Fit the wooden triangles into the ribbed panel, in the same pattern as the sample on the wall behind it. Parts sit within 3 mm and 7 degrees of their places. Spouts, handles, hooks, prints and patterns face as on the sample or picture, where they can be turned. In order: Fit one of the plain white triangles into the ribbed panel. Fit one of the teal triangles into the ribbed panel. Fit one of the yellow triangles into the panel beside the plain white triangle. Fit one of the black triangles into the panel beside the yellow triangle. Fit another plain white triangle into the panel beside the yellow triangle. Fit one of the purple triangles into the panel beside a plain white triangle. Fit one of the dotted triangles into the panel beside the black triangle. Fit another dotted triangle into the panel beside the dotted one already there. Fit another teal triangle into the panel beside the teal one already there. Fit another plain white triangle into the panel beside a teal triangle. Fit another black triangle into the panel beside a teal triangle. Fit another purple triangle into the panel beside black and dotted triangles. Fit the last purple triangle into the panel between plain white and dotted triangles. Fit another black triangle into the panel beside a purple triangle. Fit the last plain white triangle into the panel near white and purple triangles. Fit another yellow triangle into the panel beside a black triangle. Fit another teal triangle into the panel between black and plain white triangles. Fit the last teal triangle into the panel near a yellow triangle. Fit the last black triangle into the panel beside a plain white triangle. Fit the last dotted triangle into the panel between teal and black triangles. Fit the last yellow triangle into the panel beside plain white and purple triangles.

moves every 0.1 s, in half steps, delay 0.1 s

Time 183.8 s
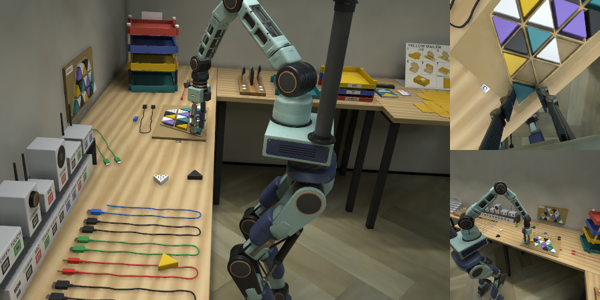C525 R480684698499600501549499587052e514545656

R503460439499492499500
R504470414499488499500
R504484397500484497500
R505494388499482496500
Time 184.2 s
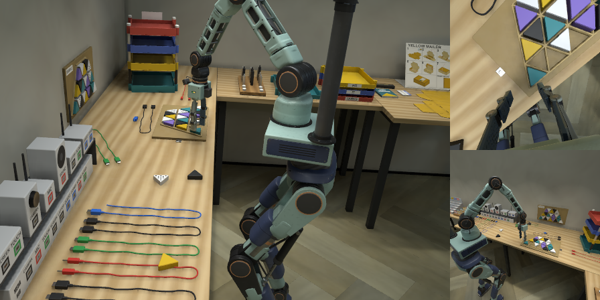C525 R480677683500600501543499590063e516537648

R503498387497480497500
R504500391497480497500
R507500391497482494500
R506500390499482496500
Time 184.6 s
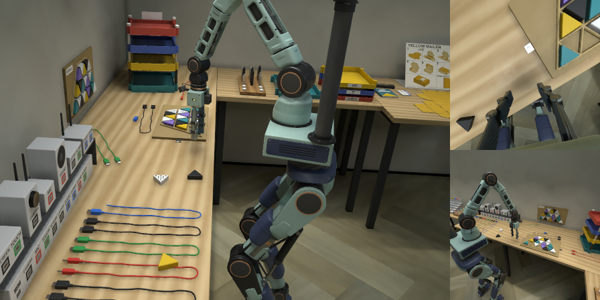C525 R481677655503600500527499596063e515530632

R504500391499480496500
R504500391497480497500
R505500388497480497500
R503500393499480496500
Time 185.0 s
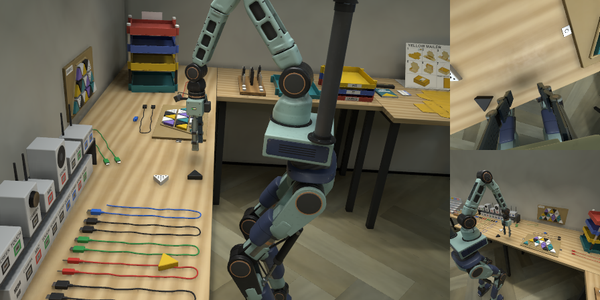C525 R482677634505600500514499599064e514528623

R504502394499480496500
R504510400499482496500
R504516411499482496500
R502526432497484497500
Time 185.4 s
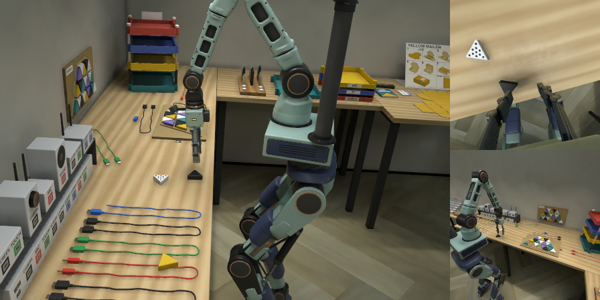C525 R483679611508600501500499600063e513528609

R501534455499486499500
R502530479499492499500
R500522494499496499500
R499510501
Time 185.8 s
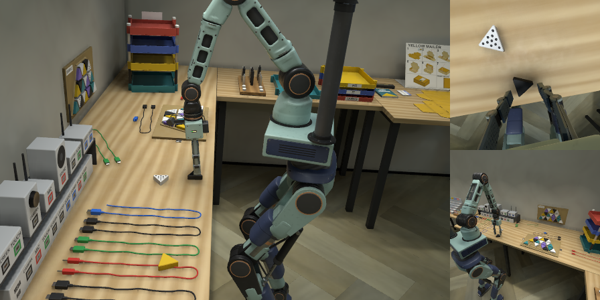C525 R483685602510600502491499600063e507532603

hold
hold
hold
R500506500
R500514500
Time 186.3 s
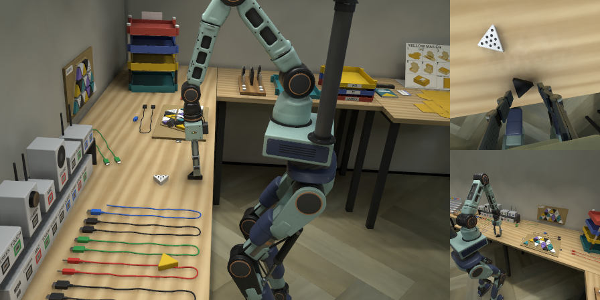C525 R483686602510600501491500600064e506533603

R499518501499502501500
R499516501
R501510501500500500500
R500504500
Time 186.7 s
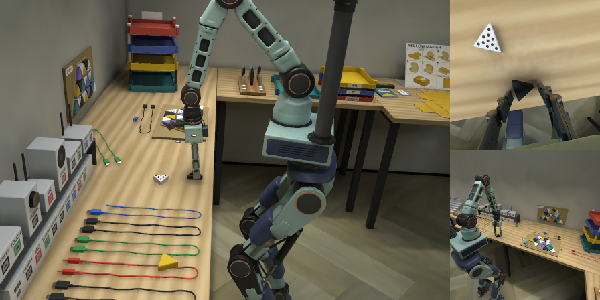C525 R483689602509600501492500600064e503536604

R500502500
hold
R500500500500500500479
hold
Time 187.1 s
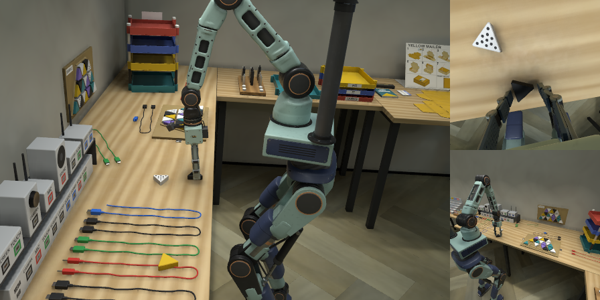C525 R483690602509600501491500600063e503536604

hold
hold
hold
hold
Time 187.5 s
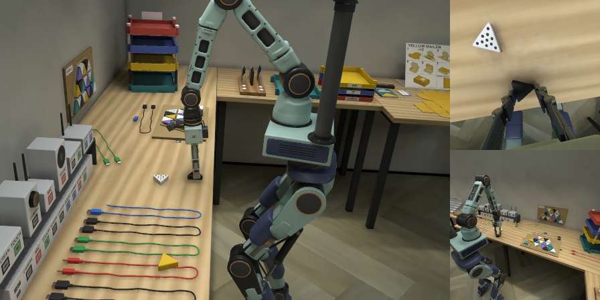C525 R483690602509600501491500600046e503536604

R501494499500500500495
R501482499
R500462508500502500500
R498440527500504500500
R498438554500508500500
